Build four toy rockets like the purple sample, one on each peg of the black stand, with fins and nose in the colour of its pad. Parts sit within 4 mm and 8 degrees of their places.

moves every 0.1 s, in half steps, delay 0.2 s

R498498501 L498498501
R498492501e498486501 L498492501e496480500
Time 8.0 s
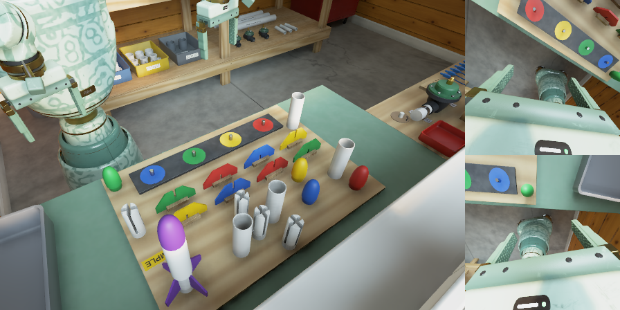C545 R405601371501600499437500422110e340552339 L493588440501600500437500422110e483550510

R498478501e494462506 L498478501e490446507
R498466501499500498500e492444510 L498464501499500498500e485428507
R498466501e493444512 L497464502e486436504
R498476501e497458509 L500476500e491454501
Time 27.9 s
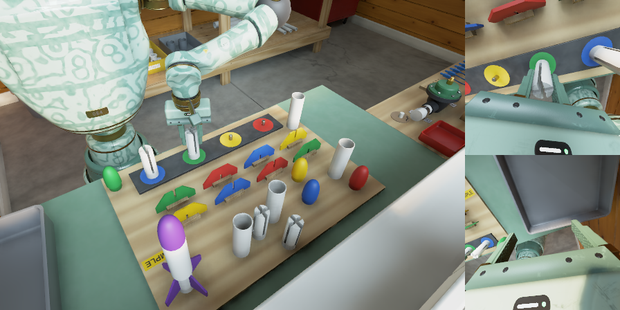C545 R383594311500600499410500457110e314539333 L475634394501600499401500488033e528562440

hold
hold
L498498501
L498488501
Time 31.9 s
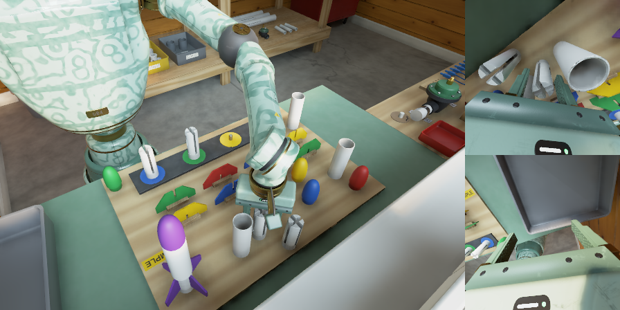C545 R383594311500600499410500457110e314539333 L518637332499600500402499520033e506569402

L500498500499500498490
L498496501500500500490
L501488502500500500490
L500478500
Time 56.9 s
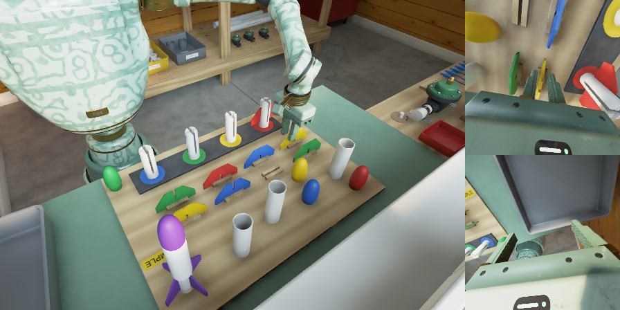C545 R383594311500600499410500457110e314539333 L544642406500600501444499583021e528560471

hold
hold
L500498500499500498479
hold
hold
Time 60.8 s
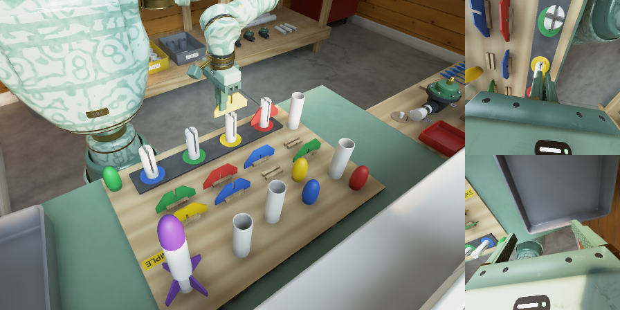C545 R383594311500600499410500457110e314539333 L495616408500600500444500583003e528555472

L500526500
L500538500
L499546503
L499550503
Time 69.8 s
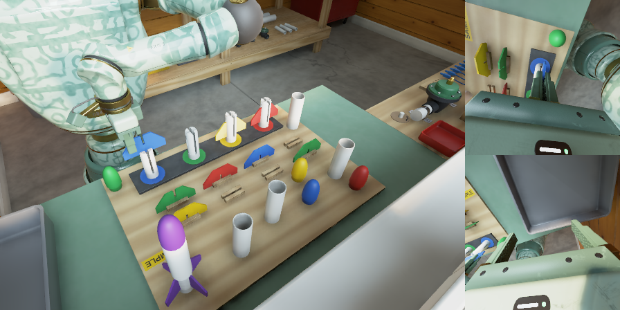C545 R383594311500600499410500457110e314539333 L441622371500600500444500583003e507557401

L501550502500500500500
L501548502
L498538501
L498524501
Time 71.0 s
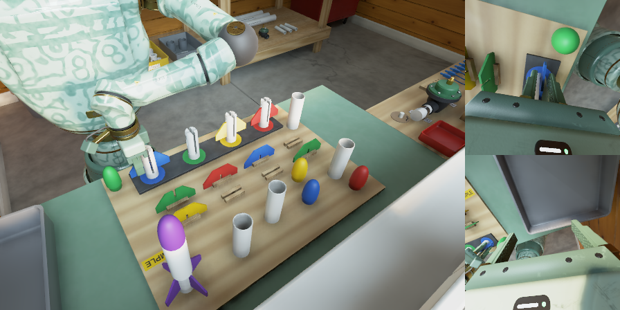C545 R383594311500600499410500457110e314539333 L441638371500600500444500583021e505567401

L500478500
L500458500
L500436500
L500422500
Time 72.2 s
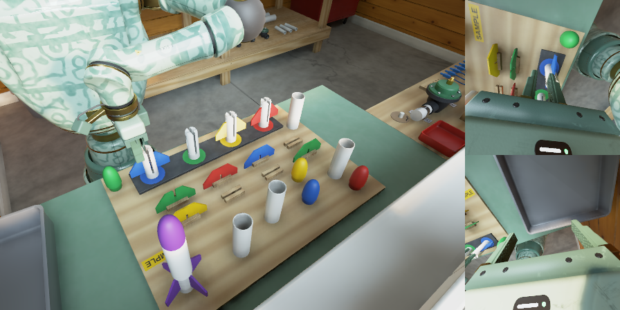C545 R383594311500600499410500457110e314539333 L449622362500600501444500583021e508557403

L543544456497498499500
L530530469
L514516484
hold
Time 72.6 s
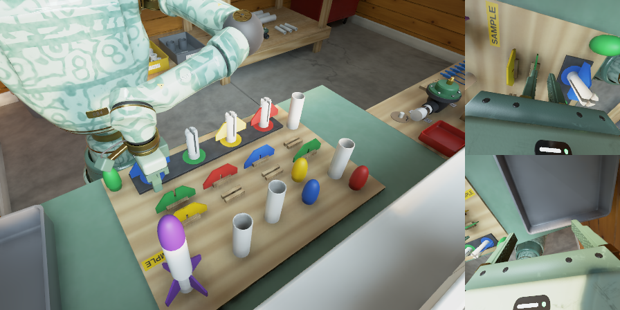C545 R383594311500600499410500457110e314539333 L459632351500600501444499583021e507564403

hold
hold
L501524502
L501550502500502500500
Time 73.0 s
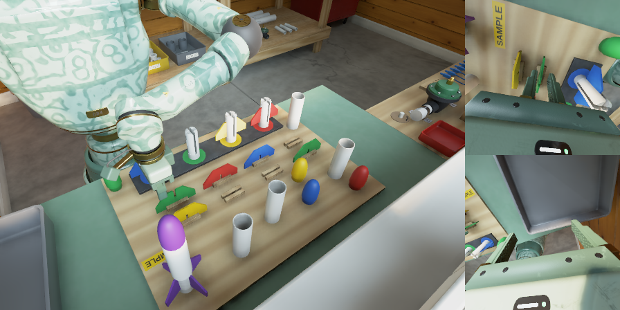C545 R383594311500600499410500457110e314539333 L460633349500600500444500583021e507564403

L501554502
L500544500
L501526502
hold
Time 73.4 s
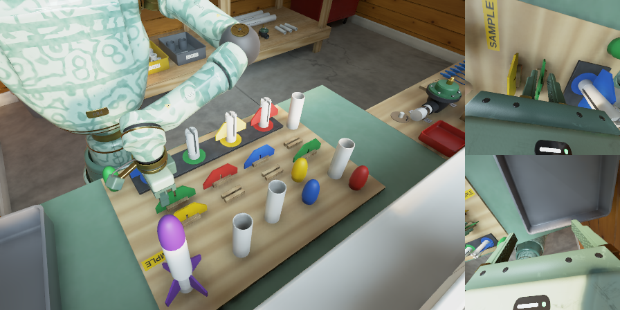C545 R383594311500600499410500457110e314539333 L460643349500600500444500583021e506571403

hold
hold
L500498500500500500479
hold
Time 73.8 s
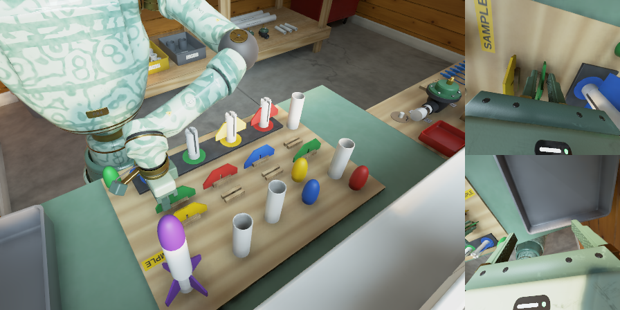C545 R383594311500600499410500457110e314539333 L460645349500600500444500583021e506572403

hold
hold
L498492501
L498482501
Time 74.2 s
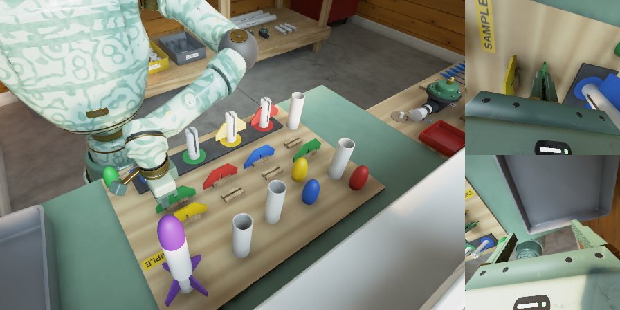C545 R383594311500600499410500457110e314539333 L460645349500600500444500583003e506572403

L500474500
L500470500
L500476500
L498488501
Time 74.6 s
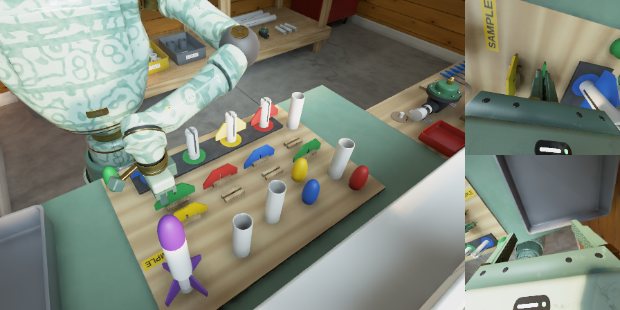C545 R383594311500600499410500457110e314539333 L460640349500600500444500583003e506569403

hold
hold
hold
L501480502
L501458502
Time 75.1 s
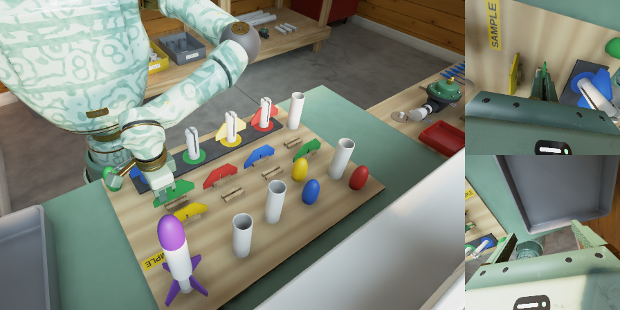C545 R383594311500600499410500457110e314539333 L460638349500600500444500583003e507568403

L500442504
L501434513
L506436534
L511444557
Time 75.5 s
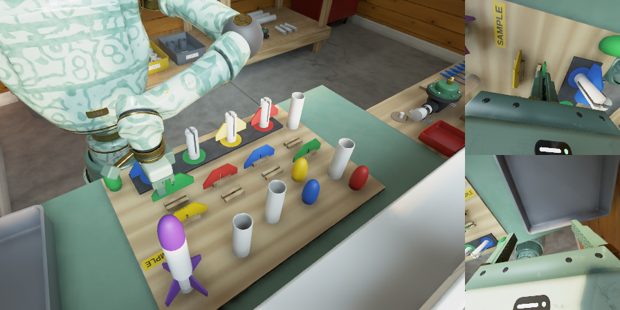C545 R383594311500600499410500457110e314539333 L460629350500600500444500583003e509560404

L513446579
L516442595
L517442596
L517448592
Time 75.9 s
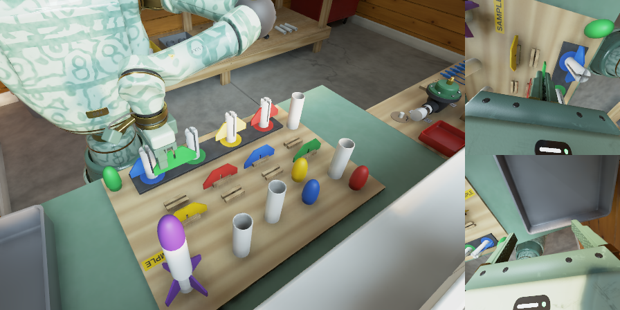C545 R383594311500600499410500457110e314539333 L463616364500600499444501583003e518551415

L513468579
L510490567
L509506554
L508516542
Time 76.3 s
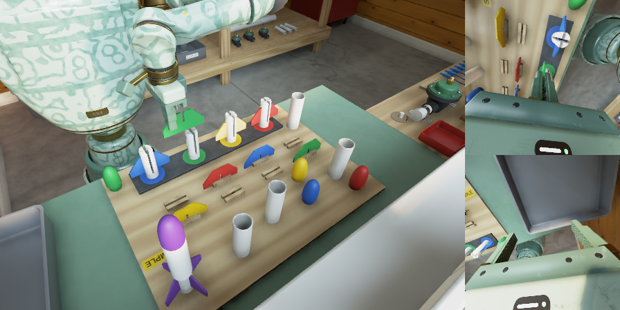C545 R383594311500600499410500457110e314539333 L467607382500600499444501583003e524546428

L504512524
L501504509
hold
hold
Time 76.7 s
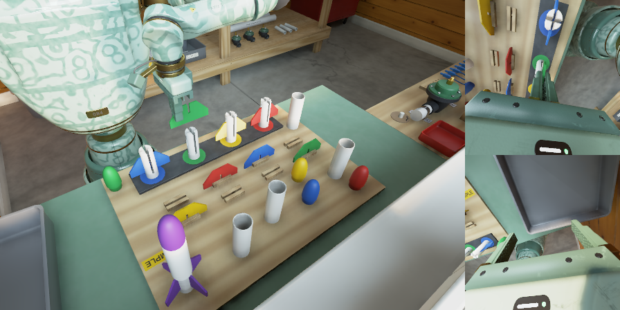C545 R383594311500600499410500457110e314539333 L468609389500600500445500583003e526547433

L498520501
L498540501
L499538503
L499528503
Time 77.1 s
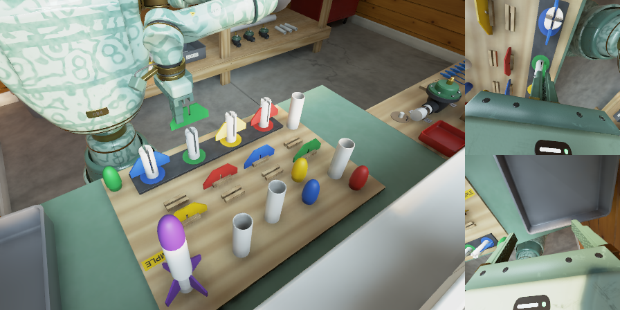C545 R383594311500600499410500457110e314539333 L468614389500600500444500583003e526550432

L499520503
L500516500
L500524500
L498536501
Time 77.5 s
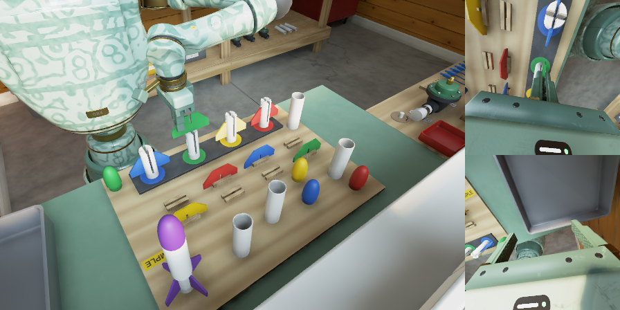C545 R383594311500600499410500457110e314539333 L468619390500600500444500583003e526554432

L499546503
L501550502
L500552500
L498548501
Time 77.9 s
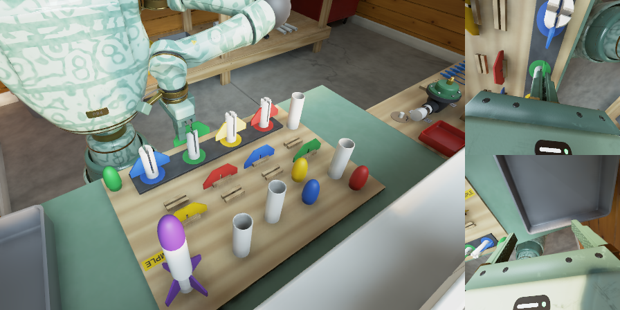C545 R383594311500600499410500457110e314539333 L468629390500600500444500583003e526560432

L498536501
L501524502
L501512502
hold
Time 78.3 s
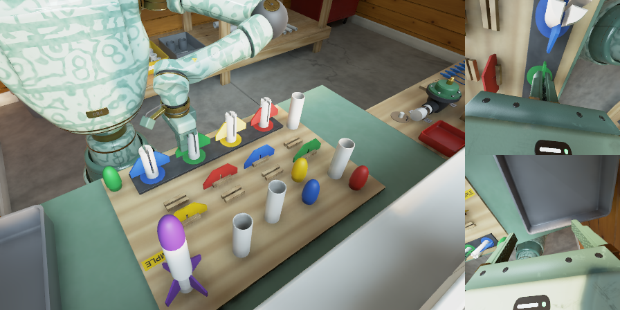C545 R383594311500600499410500457110e314539333 L468637389500600500444500583003e525565432

hold
L501506502501500502518
hold
hold
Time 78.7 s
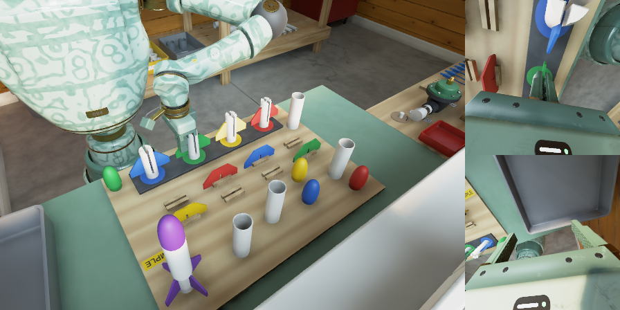C545 R383594311500600499410500457110e314539333 L468637390500600500445500583020e525565432

hold
L498494501
L500480500
L500460500
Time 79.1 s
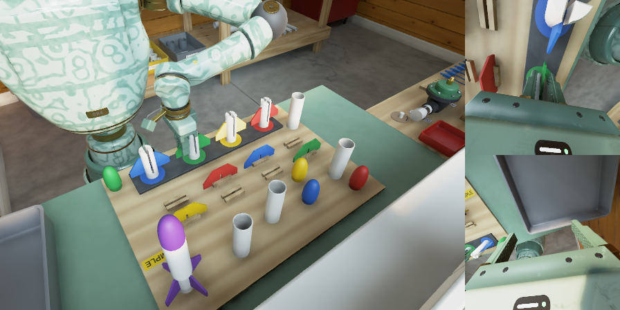C545 R383594311500600499410500457110e314539333 L468638390500600500444500583021e525566432

L499436498
L499424498
L502430496
L509448492
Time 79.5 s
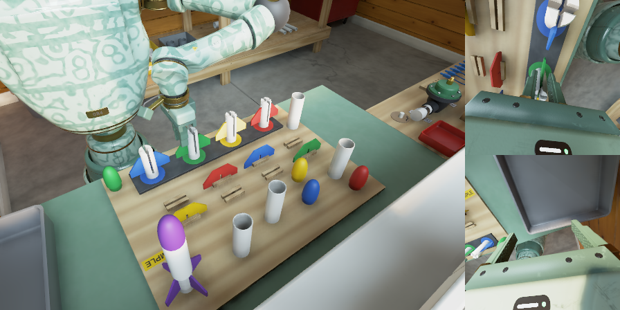C545 R383594311500600499410500457110e314539333 L468623389500600500445500583021e526558432

L521474481
L533500469
L544524455500498500500
L556540442
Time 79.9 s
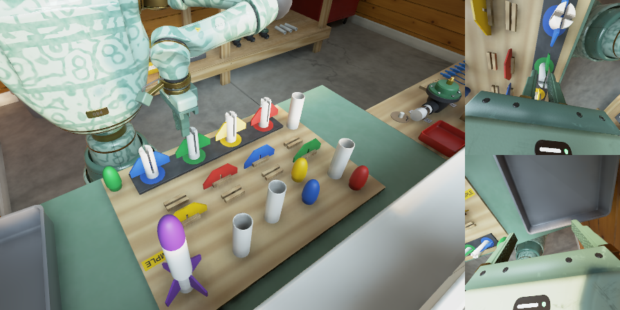C545 R383594311500600499410500457110e314539333 L473619385500600500445500583021e526554433

L557550441
L555552445
L542542458
L529530472
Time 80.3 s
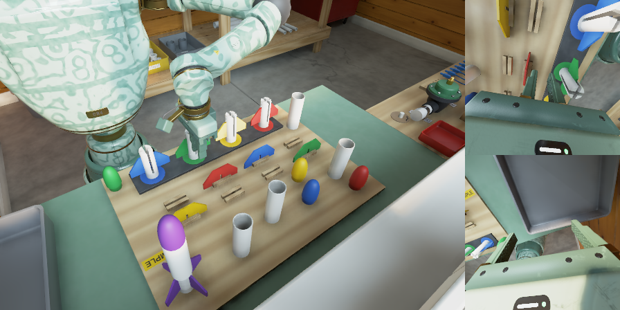C545 R383594311500600499410500457110e314539333 L485629372499600501444499583021e525560431

L516514485
L504504495
hold
hold
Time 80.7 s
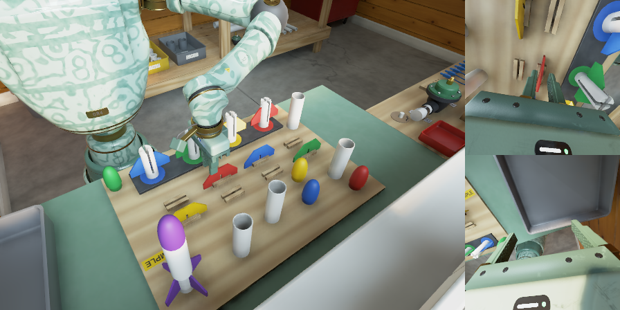C545 R383594311500600499410500457110e314539333 L489633368500600500444499583021e524562429

hold
hold
L500526500
L498550501
L499554503
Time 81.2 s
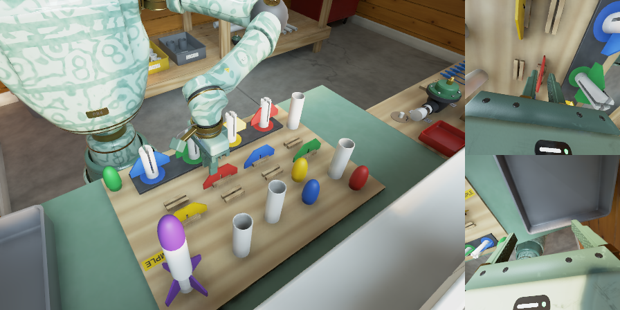C545 R383594311500600499410500457110e314539333 L488633368500600500444500583021e524564429

L501544502499502498500
L501524502
hold
L498500501
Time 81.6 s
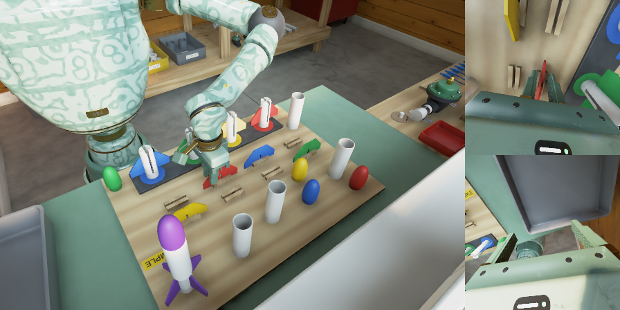C545 R383594311500600499410500457110e314539333 L488644368500600500444500583021e523569428

hold
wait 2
L500498500500500500479
hold
hold
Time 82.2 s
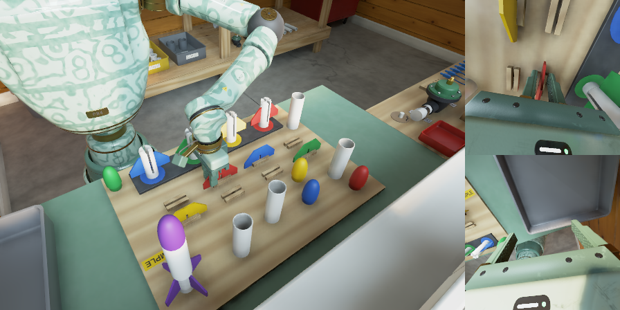C545 R383594311500600499410500457110e314539333 L488645368500600500444500583014e523569428

hold
L498494501
L498482501
L500474500
L502470499
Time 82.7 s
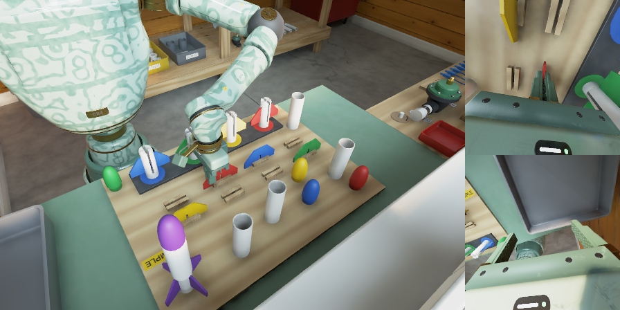C545 R383594311500600499410500457110e314539333 L488644368500600500444500583003e523568429

L501476502
L499488503
L500496500
hold
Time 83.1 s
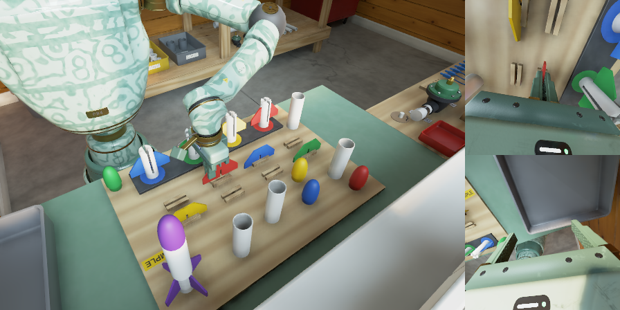C545 R383594311500600499410500457110e314539333 L488639368500600500445500583003e524566429

hold
L498480501
L499458503500498500500
L503444505500496500500
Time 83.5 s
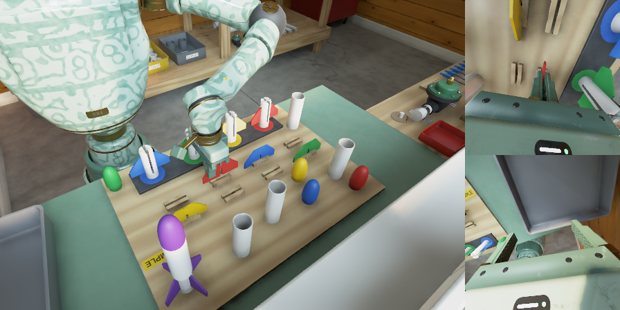C545 R383594311500600499410500457110e314539333 L488637368500600500444500583003e524565429

L507438510500492500500
L517450522501482502500
L528466536501472502500
L542474554502458499500
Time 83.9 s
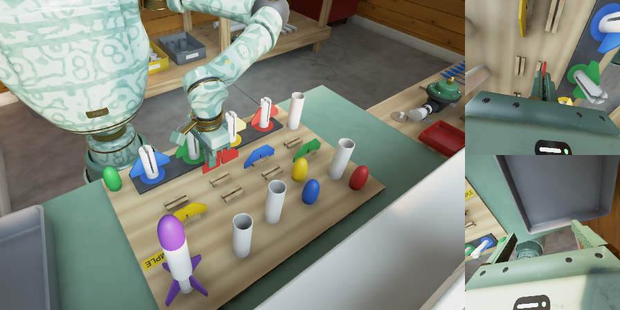C545 R383594311500600499410500457110e314539333 L490625371500600500438500579003e526558433

L550476566502448499500
L554474572500444500500
L556474576500440500500
L557474577502440499500
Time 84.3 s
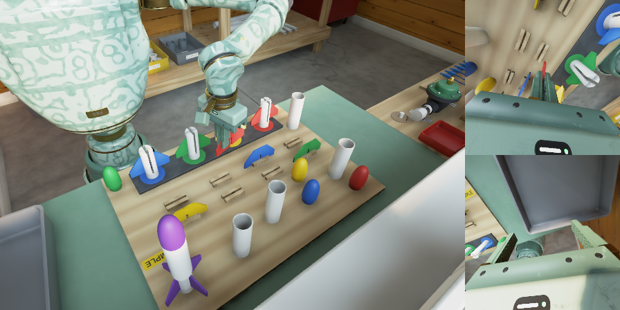C545 R383594311500600499410500457110e314539333 L499620382500600500417500556003e530554450

L559474576503440501500
L559476576503440501500
L559478576502440499500
L559480576502440499500
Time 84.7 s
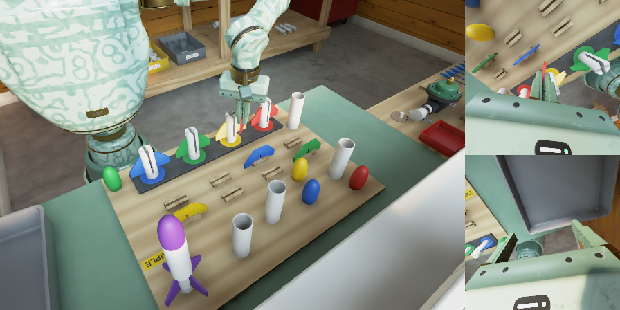C545 R383594311500600499410500457110e314539333 L513614398500600500401500513003e529553471

L558480575502440499500
L553486571502444499500
L546492560502452499500
L538496547502464499500
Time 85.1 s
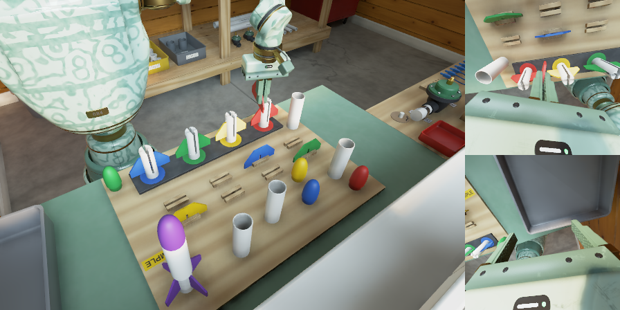C545 R383594311500600499410500457110e314539333 L526610414500600500405500467003e523553489

L525498534500474500500
L512498518500486500500
L503498505
hold
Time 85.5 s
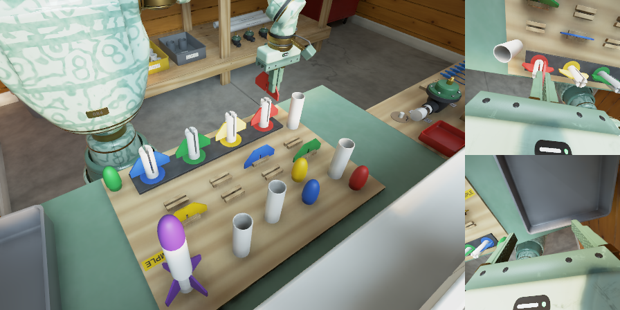C545 R383594311500600499410500457110e314539333 L533609424500600500417500445003e520554495

hold
L500518500500502500500
L499536498500504500500
L499536498
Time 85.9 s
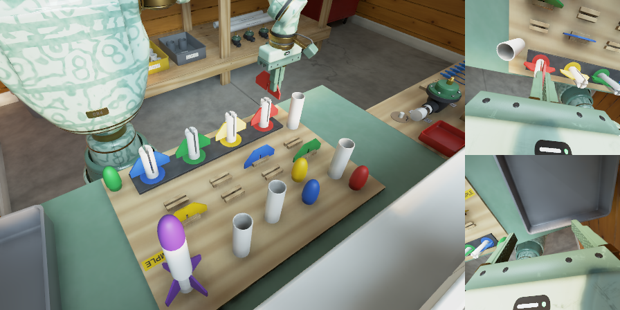C545 R383594311500600499410500457110e314539333 L533610424500600500417500444003e520554495

L500526500
L498518501
L498516501
L500522500
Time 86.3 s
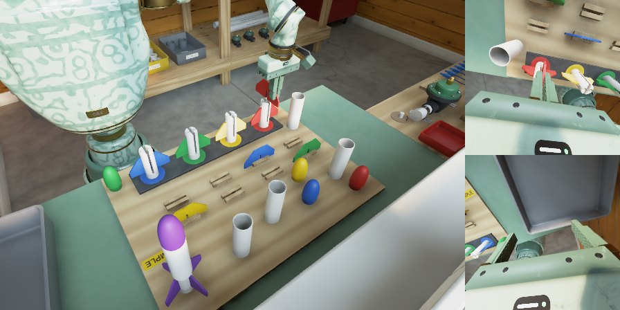C545 R383594311500600499410500457110e314539333 L533617423500600500416500446003e520554494

L501528502
L499526503
L498526501
L500534500
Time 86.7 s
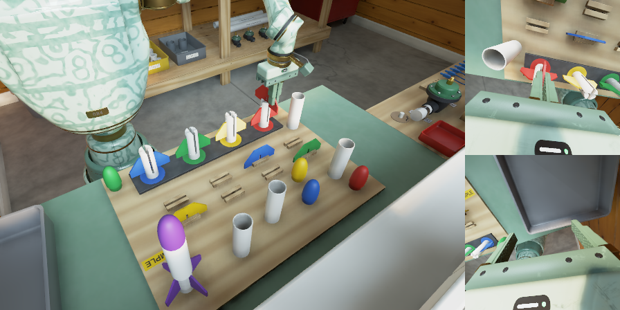C545 R383594311500600499410500457110e314539333 L533622423500600500416500446003e521554494

L500542500
L498546501
L501542502
L499542506
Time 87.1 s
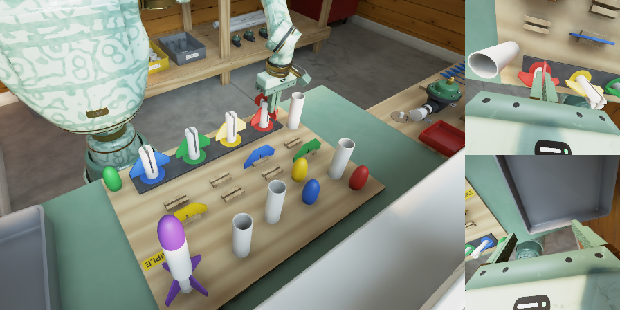C545 R383594311500600499410500457110e314539333 L533631423499600500416500446004e522554491

L499540506
L499532506
hold
hold
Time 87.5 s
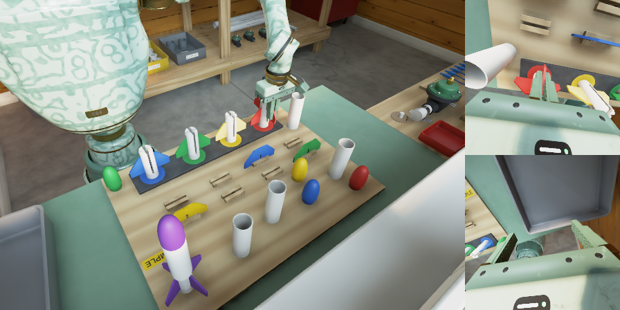C545 R383594311500600499410500457110e314539333 L533635423499600500416500446004e523555490

L499516506500500500500
L499514506
L499506506497500499500
L500498504495500496500e491504515
L501492502494500494500e489504517
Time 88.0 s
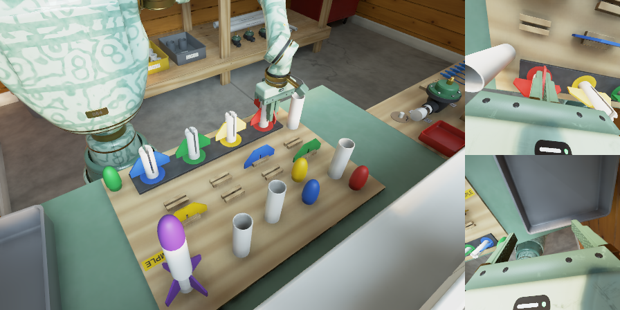C545 R383594311500600499410500457110e314539333 L533636423500600499416500446003e522555491

L502488499494498494500e490500514
Le494498509
L500496500497500499500
hold
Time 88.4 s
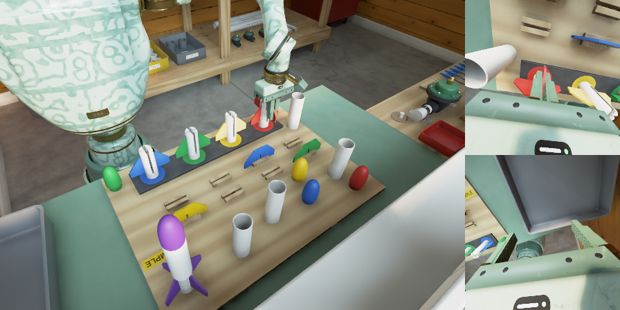C545 R383594311500600499410500457110e314539333 L533634423504600495416500445003e521555494

hold
L498506501505500504500
L498514501512500507500
hold
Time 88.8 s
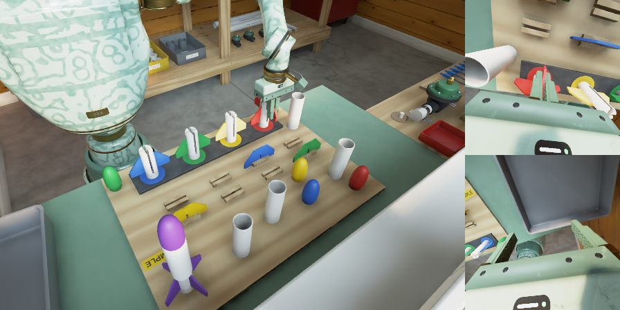C545 R383594311500600499410500457110e314539333 L533634423503600494416499445003e521555493

hold
L497502499
L494502499
hold
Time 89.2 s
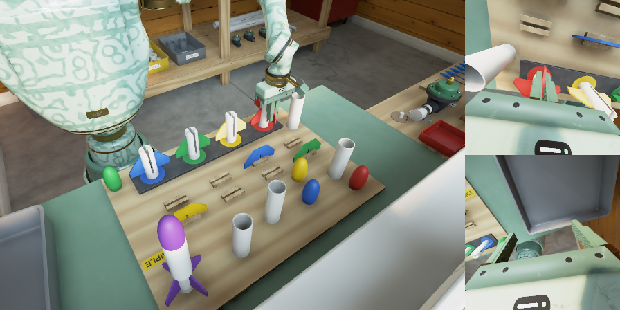C545 R383594311500600499410500457110e314539333 L533635423500600499416500445003e522555490

hold
L497496499492500495500
L497490499487500492500
L498490501490500495500
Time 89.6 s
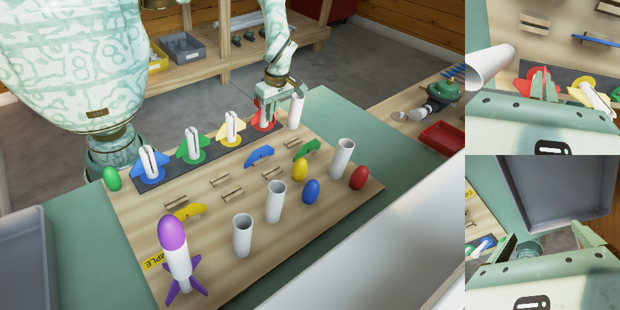C545 R383594311500600499410500457110e314539333 L533635422501600499416500446003e522555492

hold
L503498501
L505500504
hold
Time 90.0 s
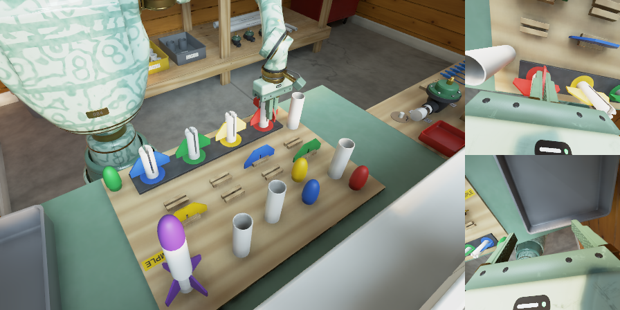C545 R383594311500600499410500457110e314539333 L533634423504600493416500446003e520555494

hold
hold
hold
L500502500
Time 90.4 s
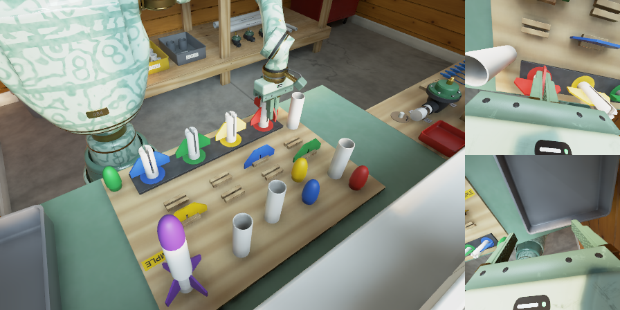C545 R383594311500600499410500457110e314539333 L533634423504600493416499446003e520555495

L501506502
L501506502
L500506500
L500506500
L498506501
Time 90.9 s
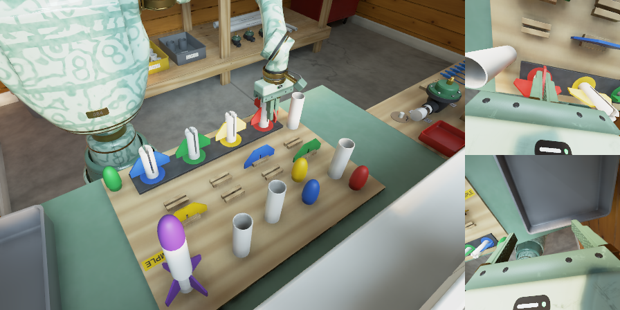C545 R383594311500600499410500457110e314539333 L533635423504600493416499445003e520555494

hold
L500500500
hold
hold
